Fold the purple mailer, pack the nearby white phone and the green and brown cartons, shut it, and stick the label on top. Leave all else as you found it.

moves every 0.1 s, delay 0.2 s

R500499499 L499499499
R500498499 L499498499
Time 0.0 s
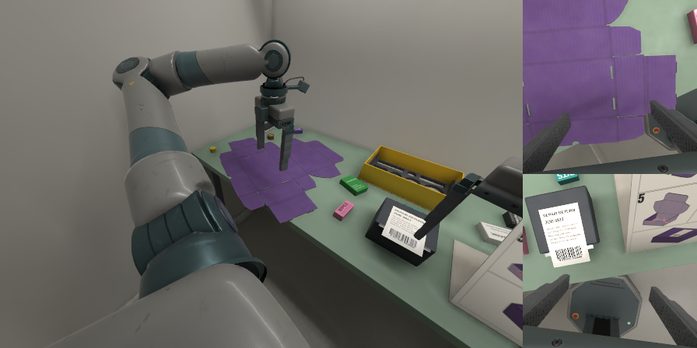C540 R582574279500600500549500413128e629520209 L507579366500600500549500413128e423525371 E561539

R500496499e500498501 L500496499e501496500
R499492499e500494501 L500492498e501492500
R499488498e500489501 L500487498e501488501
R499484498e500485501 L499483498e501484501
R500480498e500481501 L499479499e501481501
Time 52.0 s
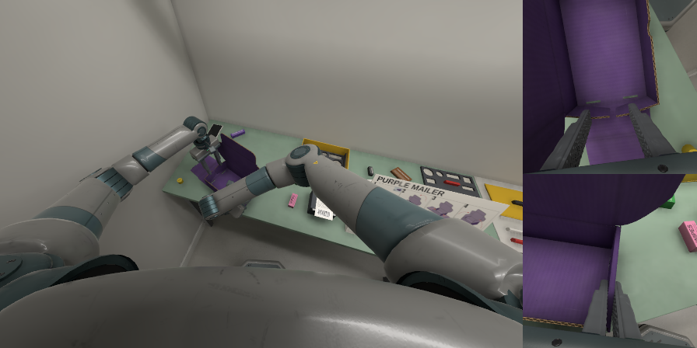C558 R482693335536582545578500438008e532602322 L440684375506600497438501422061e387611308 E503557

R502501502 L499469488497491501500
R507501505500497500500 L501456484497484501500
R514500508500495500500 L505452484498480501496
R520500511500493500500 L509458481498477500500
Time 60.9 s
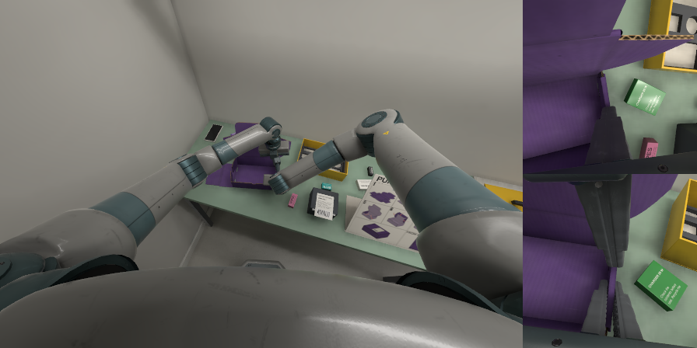C558 R519694368505581558600500493009e579582334 L520682375519598499598481492000e441614324 E503557

hold
hold
hold
hold
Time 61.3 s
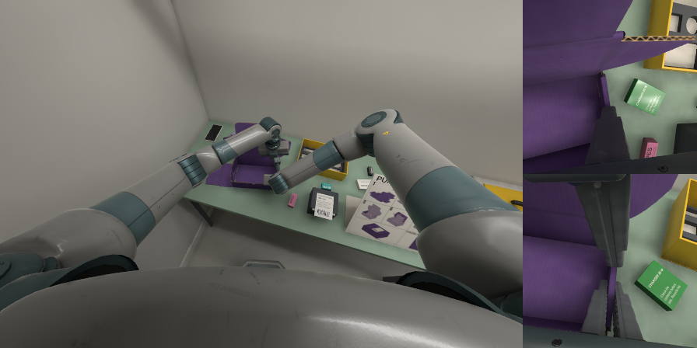C558 R519694368505581558600500493010e579582334 L520682376519598499598481492000e441614324 E503557

hold
hold
hold
hold
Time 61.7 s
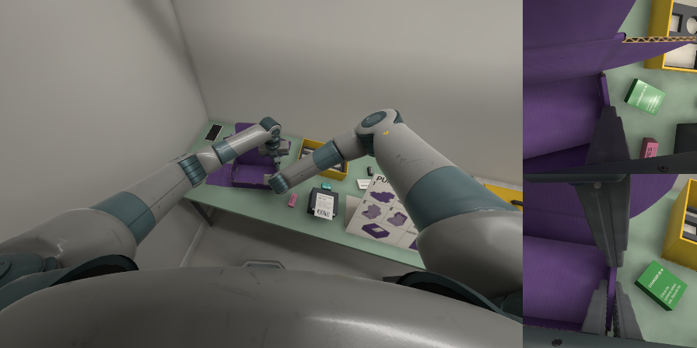C558 R519694368505581558600500493010e579582334 L520682376519598499598481492000e441614324 E503557

hold
hold
hold
hold
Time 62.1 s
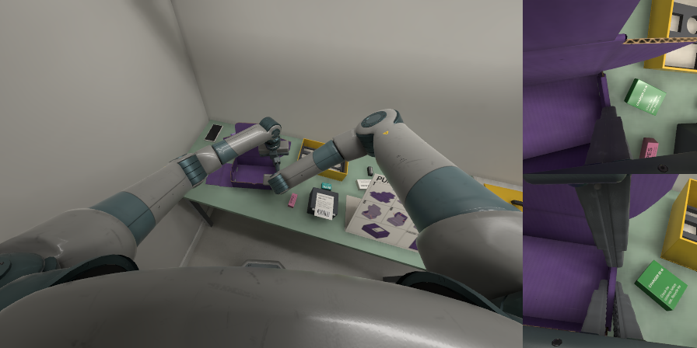C558 R519694368505581558600500493010e578582334 L520682376519598499598481492000e441614324 E503557

hold
R500500501500500500510
R500500501500500500504
hold
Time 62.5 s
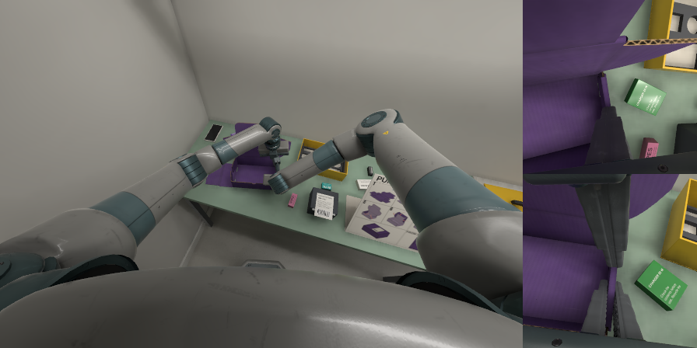C558 R519694368505581558600500493010e578582334 L520682376519598499598481492000e441614324 E503557

hold
hold
hold
hold
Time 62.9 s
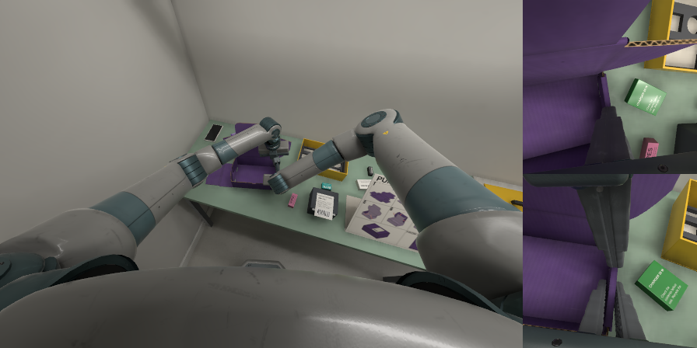C558 R519694368505581558600499493014e578582334 L520682376519598499598481492000e441614324 E503557

hold
hold
hold
L496522499
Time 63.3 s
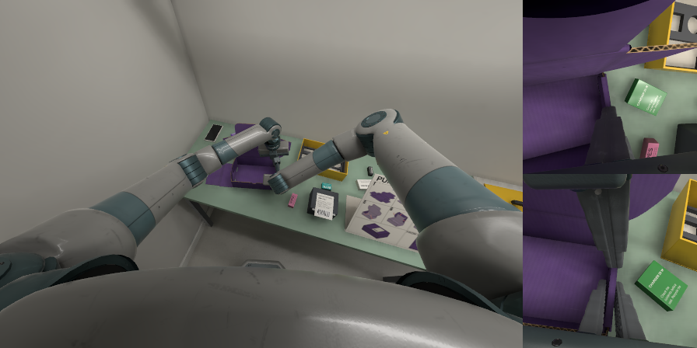C558 R519694368505581558600499493014e579582334 L520683375519598499598481492000e441614324 E503557

L495524499
hold
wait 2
L495522499
L496512499
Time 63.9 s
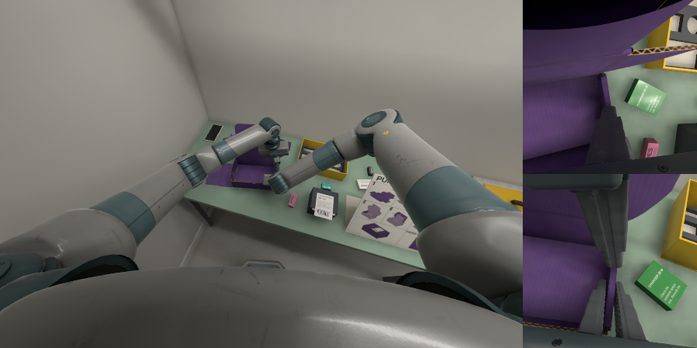C558 R519694368505581558600499493014e578582334 L520683376520598499598480492000e440614324 E503557

L495499499
L487484499500500503500
L476470499
R499498498500500500500 L460468500501500503500
L447477499501500503500
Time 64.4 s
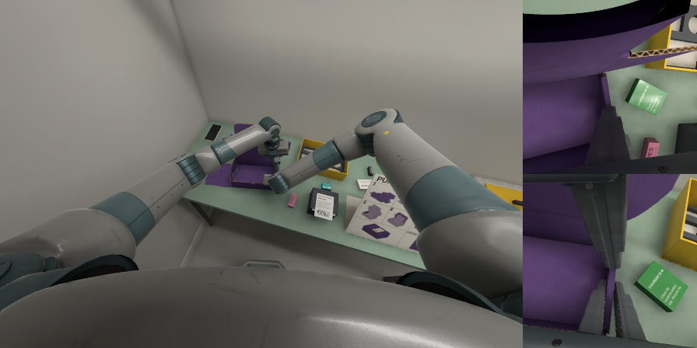C558 R519694367505582558600500493014e578582332 L518682374518598498598482492000e439614323 E503557

L437490500500500503500
L435497501500500503500e452495495
L434500502500500503500e452494494
L434501502500500504500
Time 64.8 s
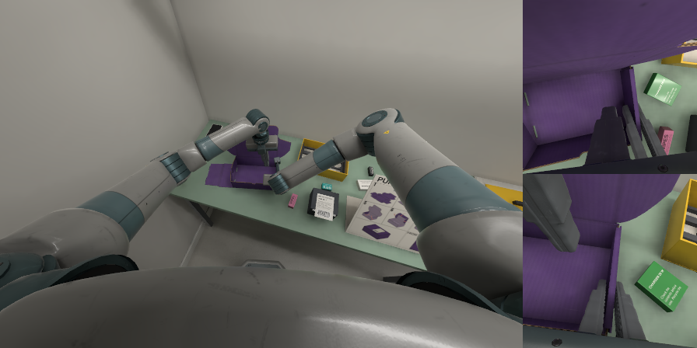C558 R519693367505582558600500493014e579581333 L503673374515599500599485492000e425612323 E503557

L434502502
L434504501500500504500
L435508501500500504500
L436512501500500504500
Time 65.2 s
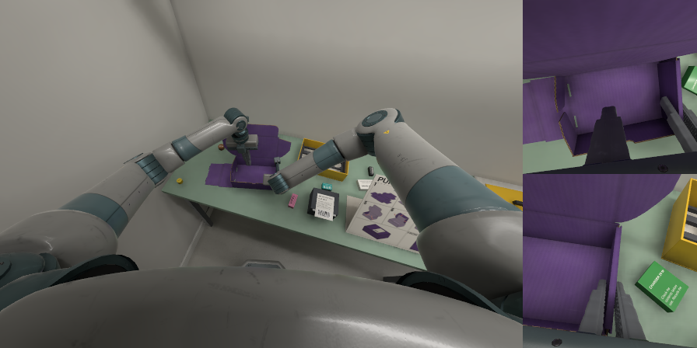C558 R519693367505582558600500493014e579581332 L481673375511599500599489492000e409610319 E503557

L437516502500500503500
L437518502500500503500
L437520502500500504500
L437520502e473494486
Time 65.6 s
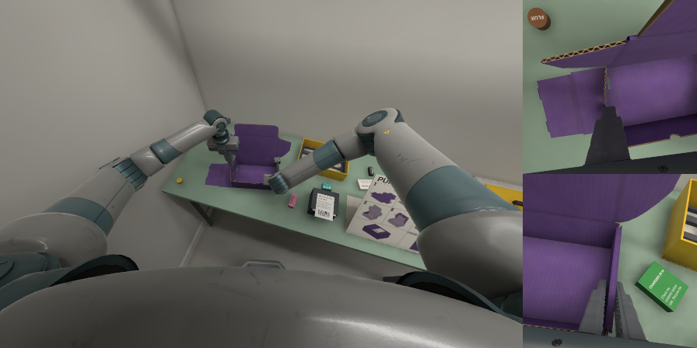C558 R519693367505582558600500493014e579581332 L459677376508600500599492492000e396609314 E503557

L438521501501500504500e475494487
L439522501501500504500
L445528501
L454532501500500503500
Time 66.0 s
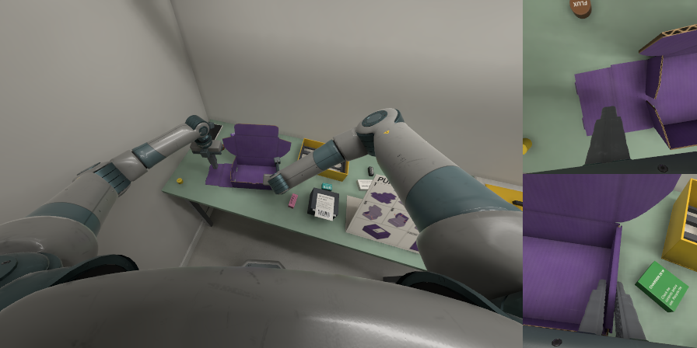C558 R519694367505582558600500493014e579581332 L438684377504600500600496492000e385607308 E503557

L471525500
L486513499
L496503499501500501500
hold
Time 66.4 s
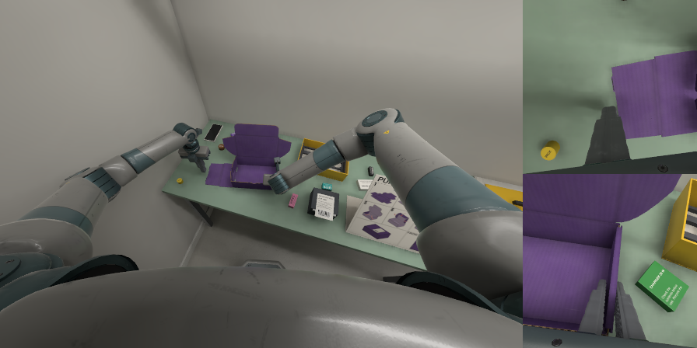C558 R519694367505582558600500493014e579581332 L422694377501600499600499492000e381608304 E503557

hold
hold
hold
hold
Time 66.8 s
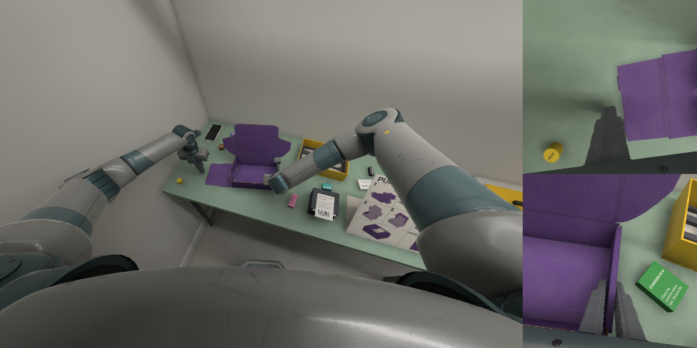C558 R519694367505582558600500493014e579581332 L421695377500600500600500492000e381608304 E503557

L502498499
L502498498
hold
hold
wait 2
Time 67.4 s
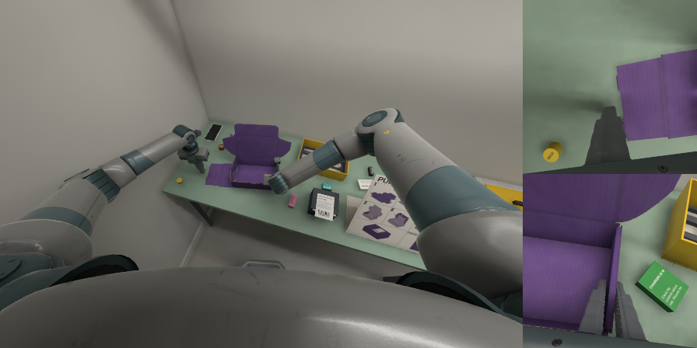C558 R519694367505582558600500493014e579581332 L421695377500600500600500492000e381608304 E503557

L501499499e506506499
Le510513496
Le513519493
Le514521492
Le515521493
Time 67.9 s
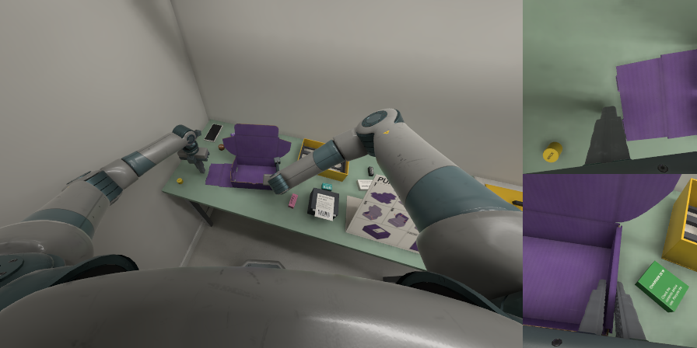C558 R519694367505582558600500493014e579581332 L421695377500600500600500492000e382610303 E503557

hold
hold
hold
hold
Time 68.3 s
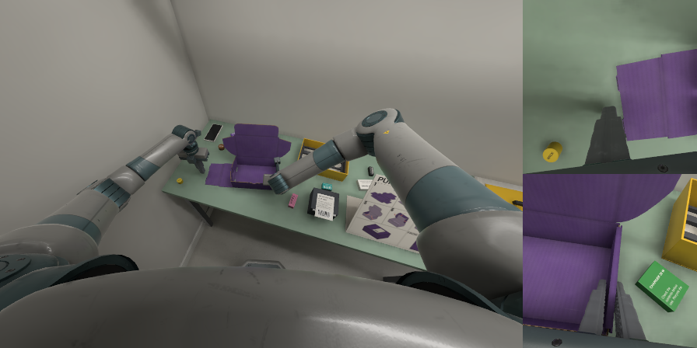C558 R519694367505582558600500493014e579581332 L421695377500600500600500492000e385616300 E503557

R500498499500500500487 L501502501
R499498500 L501505502
R499498500499500501500 L502508502500499500500
L502510501
L502512500
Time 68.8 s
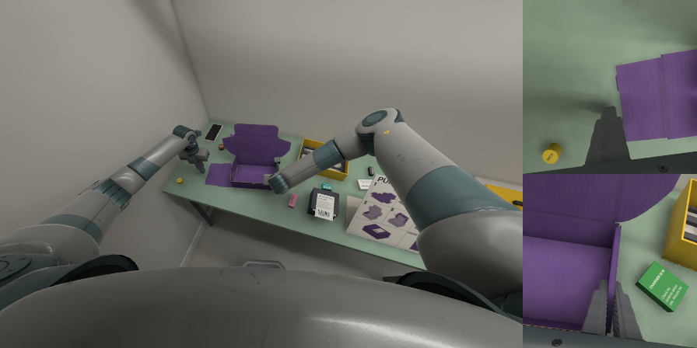C558 R519693367505582557600500493009e579581333 L421696378500600500600500492000e386616300 E503557

L504511499
L511507498
L517502498
L517500498
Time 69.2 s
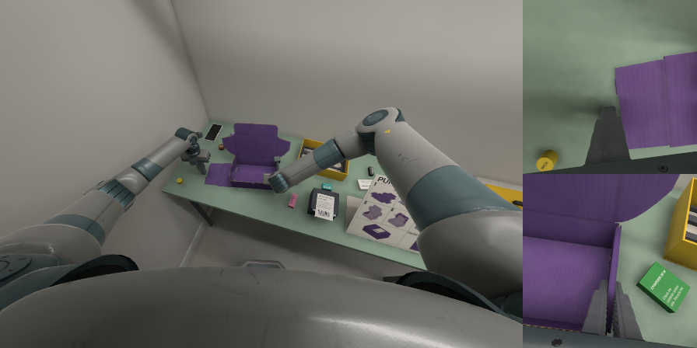C558 R519693367504582557600500493009e579581333 L422700378500600500600500493000e388618300 E503557

L512499498
L510492498
L510483498
L512475498
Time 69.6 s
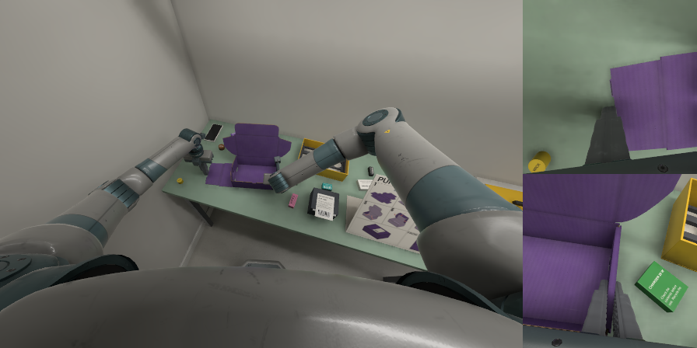C558 R520693367505582557600499493009e579581333 L424701378499600500600501493000e390619301 E503557

L516471498
R496499499500500501500 L520473497
L524476497
L528481497501500496500
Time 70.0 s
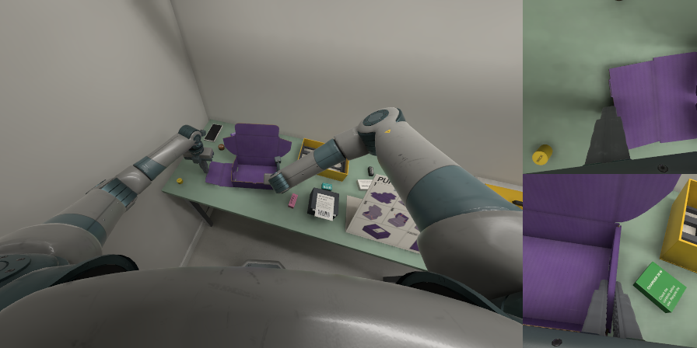C558 R520693367505582557600499493009e579581333 L426694378499600500600501493000e389617302 E503557

L531485497504500494510
L532483497508500490500
L531478496511500488519
L529471497514498486500
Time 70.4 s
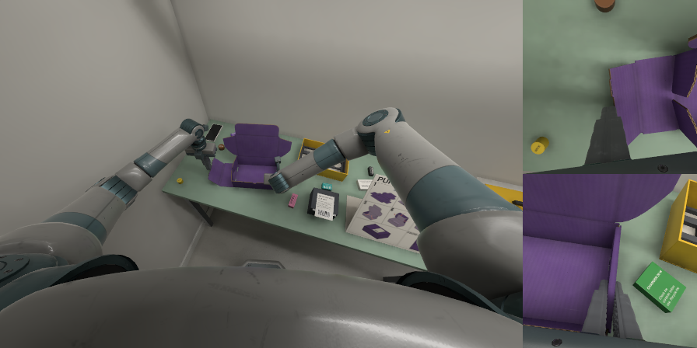C558 R520693367505582557600499493009e579581333 L433686378501600502600499493009e389617303 E503557

R499498498 L531470495515498484522
L533477495516497483500
L537484495516496483520
L542494495516496484500
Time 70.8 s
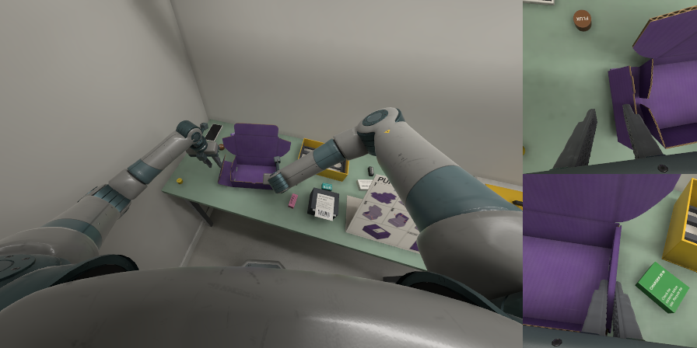C558 R519693367504582557600500493009e579581332 L443679377515598516599486493050e384619295 E503557

L544502495516495486500
L539511494516495490500
L531516492515495494500
L526515491513496498500
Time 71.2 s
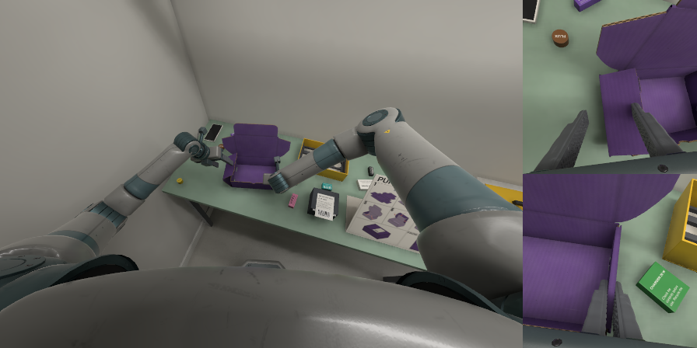C558 R519693367504582557600500493009e579581333 L456676376531588535595469493070e383626285 E503557

L523513491510497501480
L517515492509498508500
L508521493507498515492
L498526493506499521500
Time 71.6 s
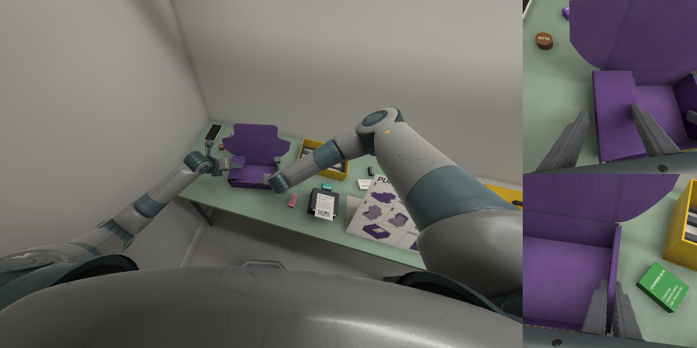C558 R519693367504582557600500493009e579581333 L465681374533580550594466493053e388635275 E503557

L492529494503500522483
L488525496502500520500
L490521497500500516500
L491512499
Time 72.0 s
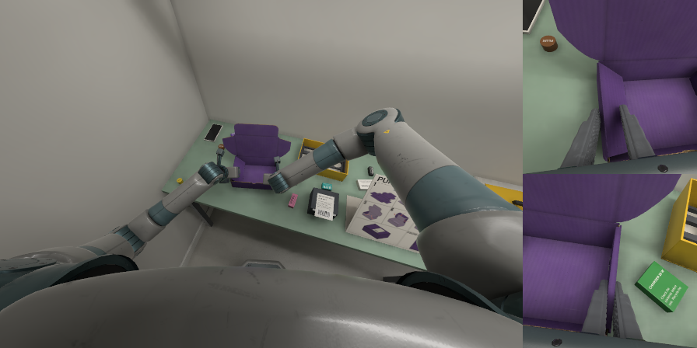C558 R519693367505582557600499493009e579581333 L466687372516580557599485493029e395639273 E503557

hold
L494503499499500503500
L496502499499500502472
hold
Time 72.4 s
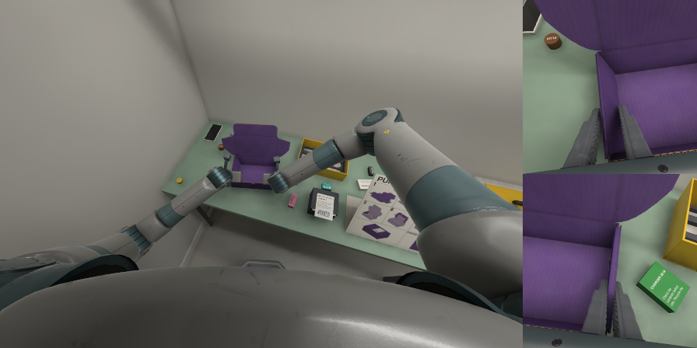C558 R518693367504582557600500493009e578581333 L464692372506581558600498493029e398641273 E503557

hold
L500500499
hold
hold
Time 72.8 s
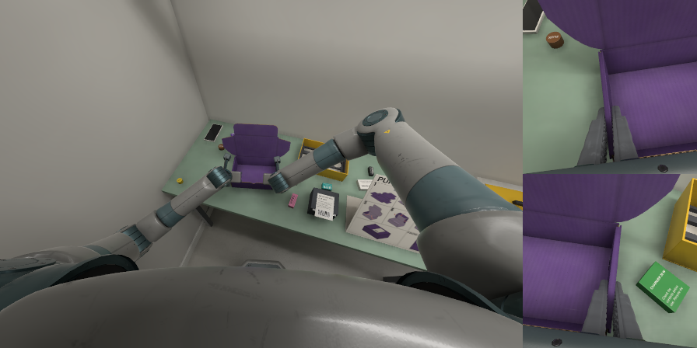C558 R519693367504582557600500493009e579581333 L463693372505582557600499493009e399641273 E503557

hold
hold
R500498498
hold
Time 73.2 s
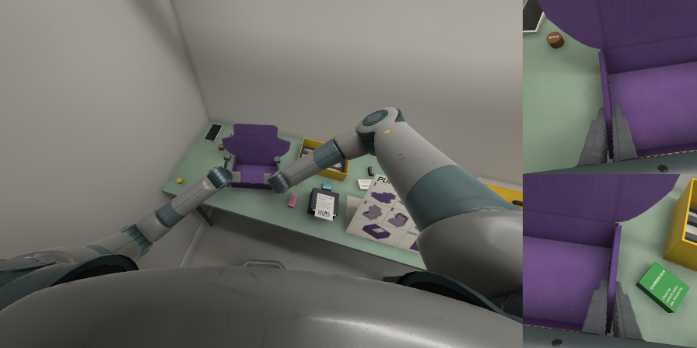C558 R519693367504582557600500493009e579581333 L463693372504582557600500493008e399641274 E503557

hold
hold
R500499499500500500521
hold
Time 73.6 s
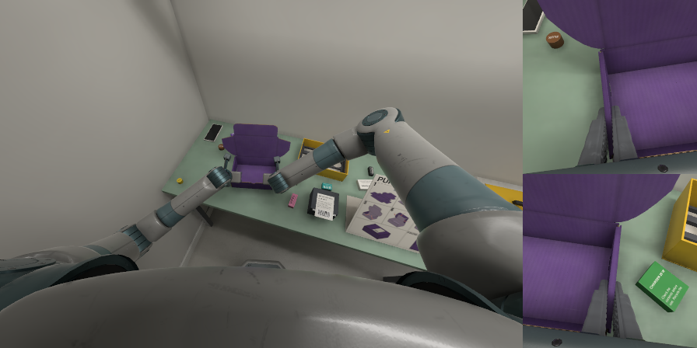C558 R519693367504582557600500493009e579581333 L463693372505582557600499493008e399641274 E503557

hold
hold
R500496497
R500479490
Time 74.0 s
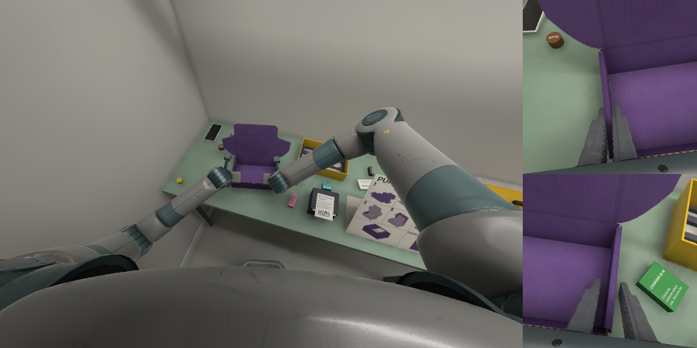C558 R519693367505582557600500493030e578581333 L463693372504582557600500493008e399641274 E503557

R499460482
R499446477497500502500
R497442477494499503500
R488447486489499504500
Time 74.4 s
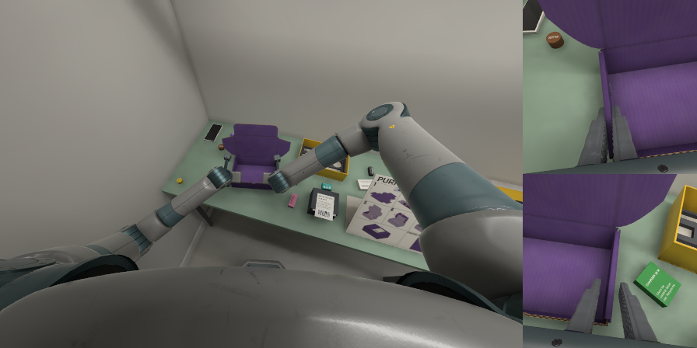C558 R518685363504582557600500493030e580577334 L463693372504582557600500493008e399641274 E503557

R475456497486499504487
R459470509485499505500e481463509
R447483517484499506486e467476509
R440493521484498506500e460488508
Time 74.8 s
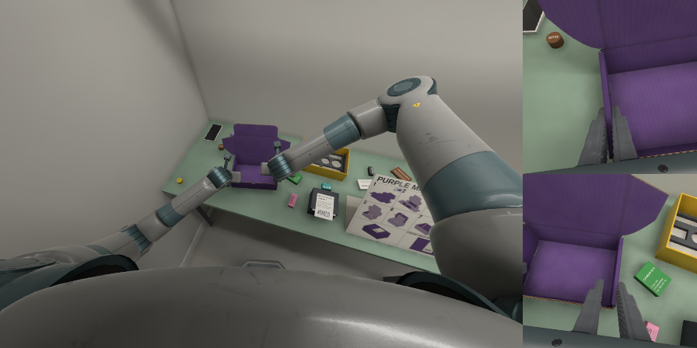C558 R513669360500588547600503494017e583563336 L463693372504582557600500493008e398641274 E503557

R438498523484499506495e457499506
R437502523485498506500
R438507522485499507500
R440512521485499507500
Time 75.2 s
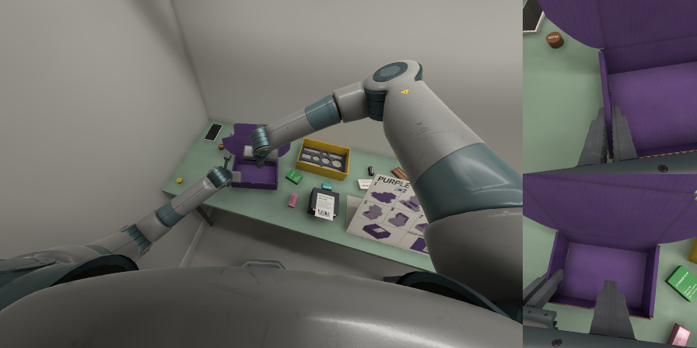C558 R494666367494595529600508494000e572556339 L463692372504582557600500493008e399640274 E503557

R442516521485499507500
R447521519486498506500
R453526517487499506500
R467528511491499504500
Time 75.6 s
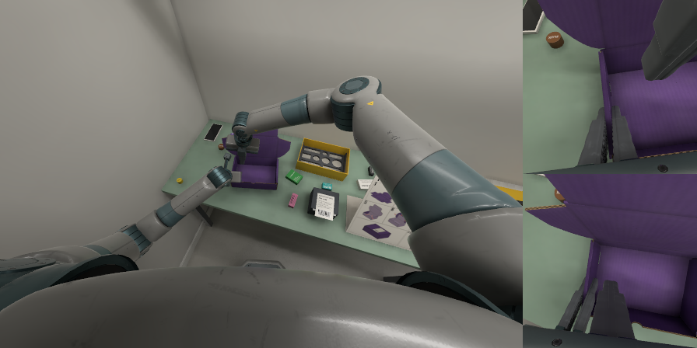C558 R474670375487599511599514493000e555564338 L463692371504582557600500493008e399640274 E503557

R483528504
R497528500
R504529498
R505523499
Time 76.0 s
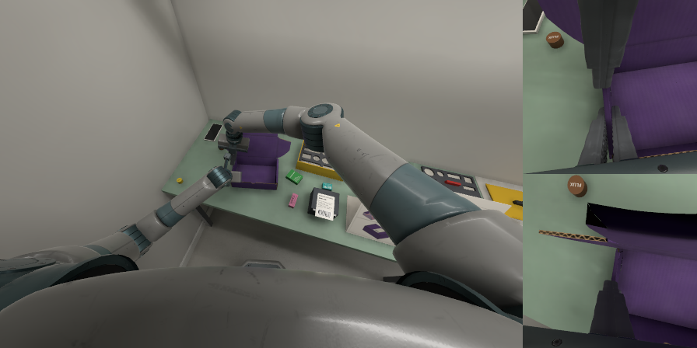C558 R463679378483599500598517493000e539578333 L463692371505582557600500493008e399640274 E503557

R505520498
hold
hold
L501499499500500500509
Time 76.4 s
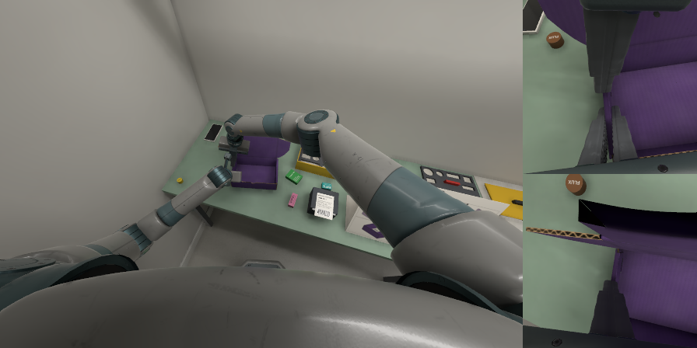C558 R462682380482598501598518493000e537581333 L463693373504582557600500493008e399641276 E503557

hold
hold
L501499500500500500509
hold
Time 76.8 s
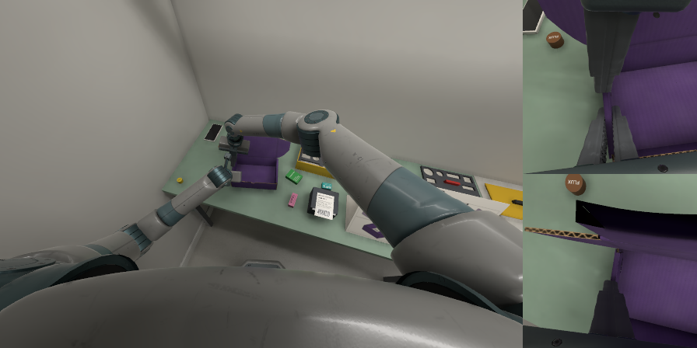C558 R462682380482598501598518493000e537581333 L463692373504582557600500493010e399641276 E503557

L501499500500500500510
L501499500500500500504
hold
hold
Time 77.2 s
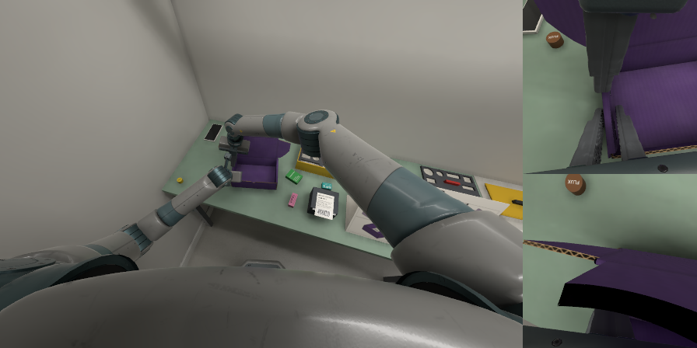C558 R462682380482598501598518493000e537581333 L463692373504582557600500493019e399641276 E503557

hold
hold
hold
hold
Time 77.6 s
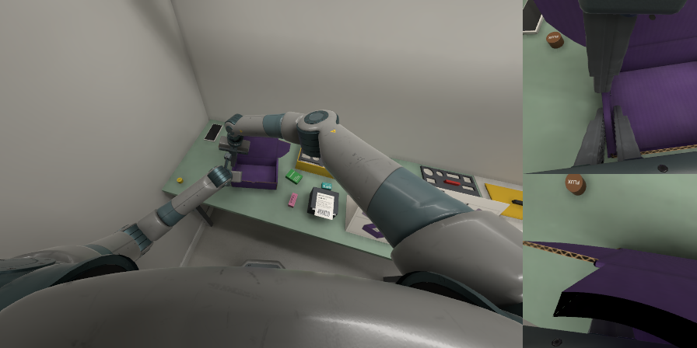C558 R462682380482598501598518493000e537581333 L463692373504582557600500493014e399641276 E503557

hold
hold
L499501502
hold
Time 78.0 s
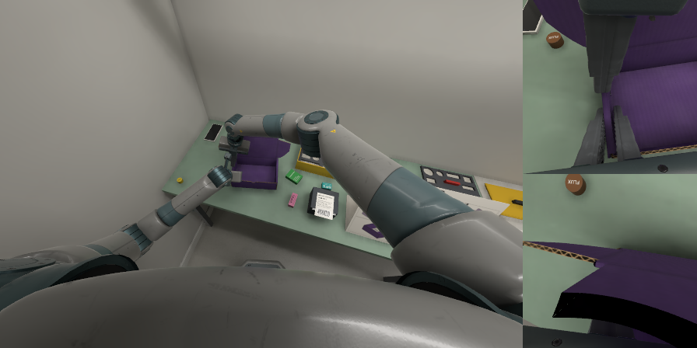C558 R462682380482598501598518493000e537581333 L463692373504582557600500493014e399641276 E503557

hold
hold
R506520498
R506522498 L500500500500500500509
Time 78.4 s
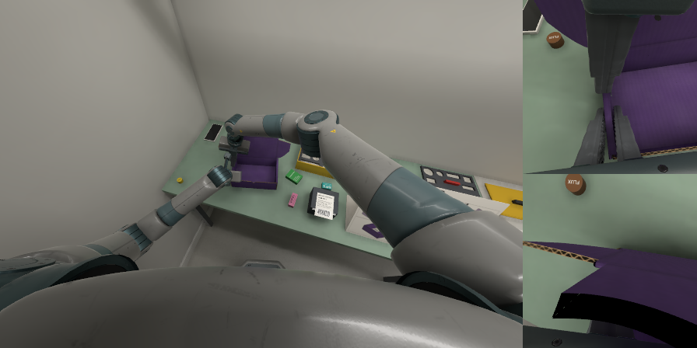C558 R462682380482598501598518493000e537581333 L463692373504582557600500493014e399641276 E503557

L500499500
R506520498 L500496498500500500511
R505511498 L500487491
R504499499 L499475483
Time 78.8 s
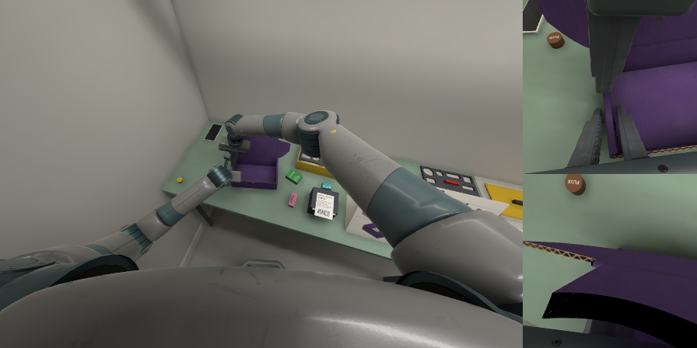C558 R462682380481598501598519493000e537582334 L463692373504582558600500493030e399641276 E503557

R504487498 L498460473e485493492
R506476497500500499510 L495452468499500500518e482490494
R518473486501500499500 L481461476495500500500
R533478473502500500517 L465478490490501501517
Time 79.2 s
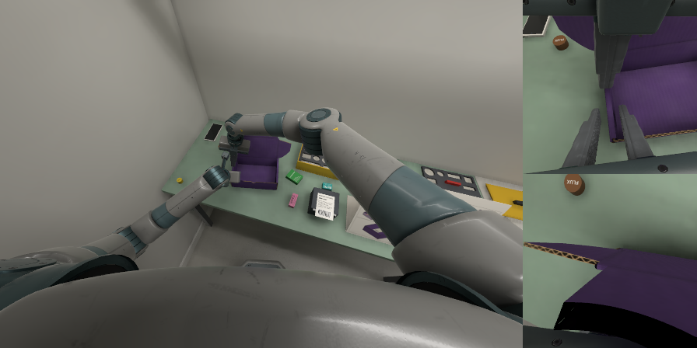C558 R463681378483598501598517493000e539580332 L463684365504582557600500492044e397640272 E503557

R547484463503501500500 L451492508485502502500
R553488459503501500510 L447498520483503502517
R555488457503501500500 L449499530482503502500
R556489456502500499511 L454499536482502502517
